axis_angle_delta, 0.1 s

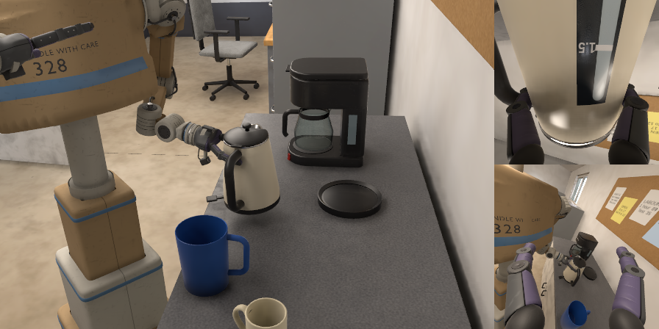R 347 -99 573, -47 88 -7, 80 46 38, 126, tips 0 -74 146, 0 74 147. L 304 334 197, 85 50 -15, -50 86 1, 119, tips 0 69 147, 0 -67 147. Camera 1287 -354 784, -73 51 -46, 59 81 -4

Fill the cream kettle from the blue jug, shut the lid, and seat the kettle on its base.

right position: 0.0 0.0 0.0; rotation: 0.45 -0.89 -0.05 0.1
left position: 0.0 0.1 0.5; rotation: -0.08 -1.00 0.00 0.6; gripper: 10.4; thumb: 0.0 -2.9 0.4; index: 0.0 4.8 0.0
